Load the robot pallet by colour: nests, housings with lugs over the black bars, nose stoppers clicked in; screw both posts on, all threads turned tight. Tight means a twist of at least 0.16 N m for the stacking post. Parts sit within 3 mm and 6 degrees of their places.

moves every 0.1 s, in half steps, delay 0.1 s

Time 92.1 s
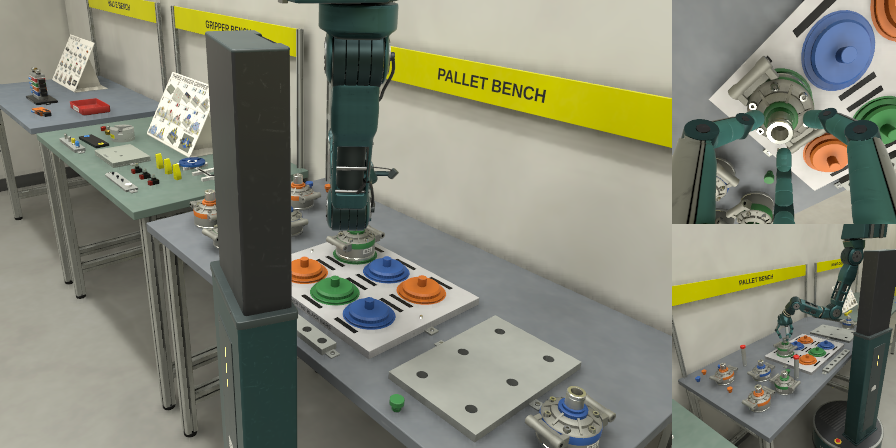C525 R521662618502600500444501417057t500463652i531518652m468518652e510626541

R529480445500530500500i502501500
R533486438500534500500
R534490434500536500500
R534494434500538500500
R534496434498538499500
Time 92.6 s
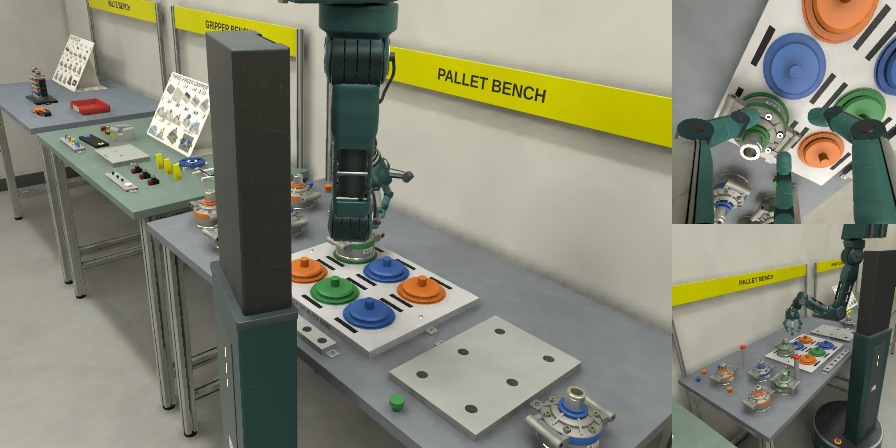C525 R530658601502600500421502439060t500462652i533519652m467519652e511628531

R533498436498538499500
R535500437500538500500
R534500434500536500500
R534502434498536499500
R534502434498538499500
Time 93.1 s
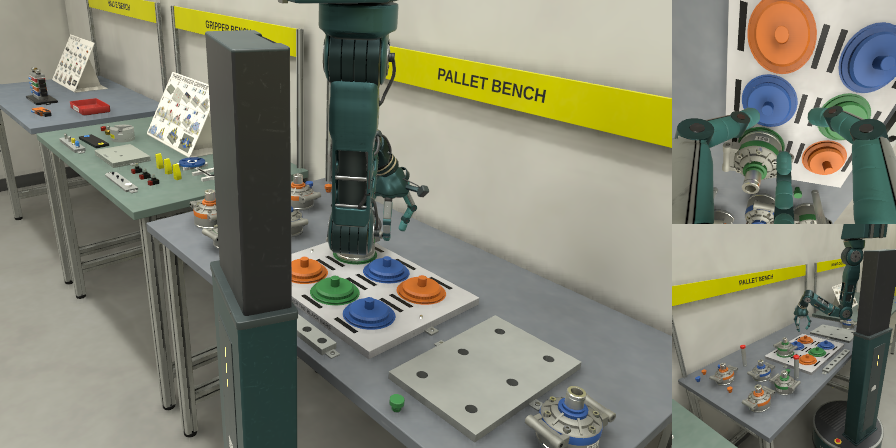C525 R539658584502600500404502471060t500462652i533519652m467519652e511630520

R534502434500538500500
R534502434500536500500
R534502434498536499500
R533502436498538499500
R533502436500538500500
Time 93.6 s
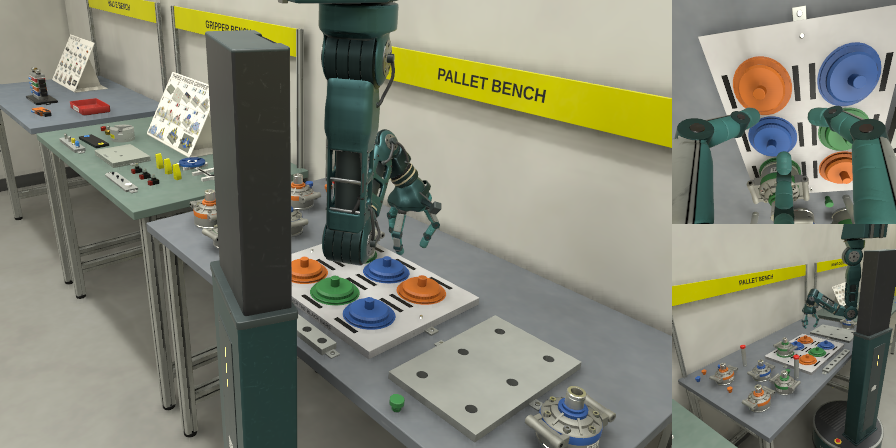C525 R547658568501600500400501502060t500462652i533519652m467519652e510630513

R534502434500536500500
R536502435498536499500
R534502434498538499500
R533502436498538499500
R534502434498536499500
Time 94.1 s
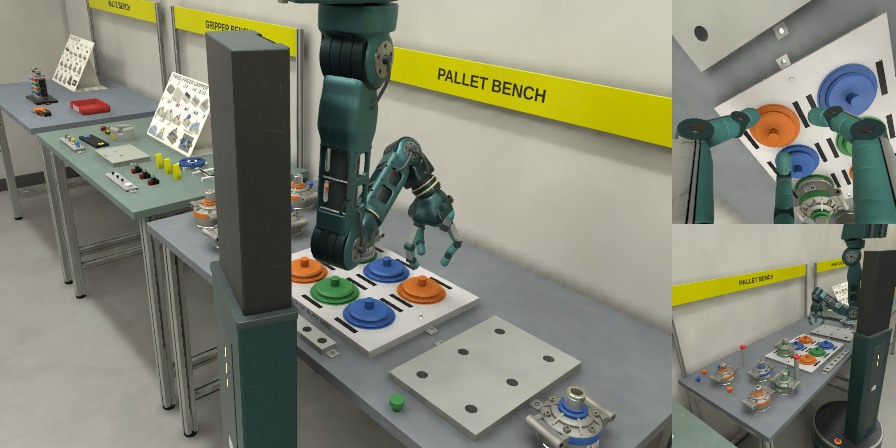C525 R557659550501600500407501537060t500462652i533519652m467519652e505629508

R534502434500536500500
R534502434500538500500
R536502435498538499500
R536502435498536499500
R533502436498536499500
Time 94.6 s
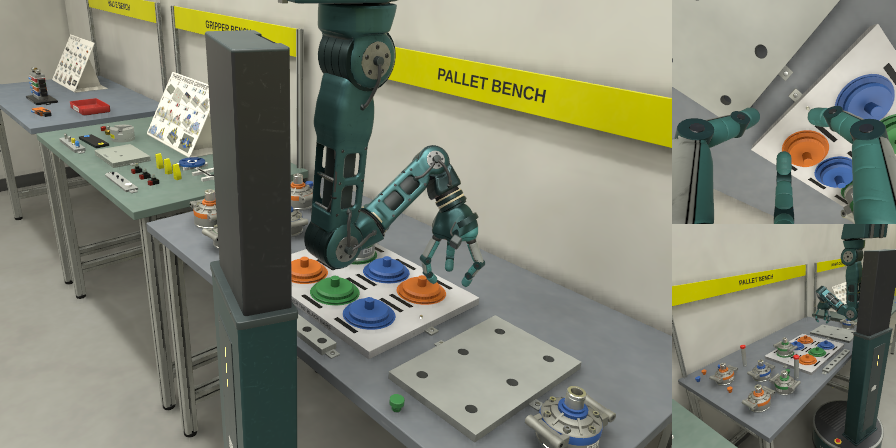C525 R567659530500600500428500569060t500462652i533519652m467519652e503629512

R535502437498538499500
R536502435498538499500
R534502434498536499500
R536502435498536499500
R536502435498538499500
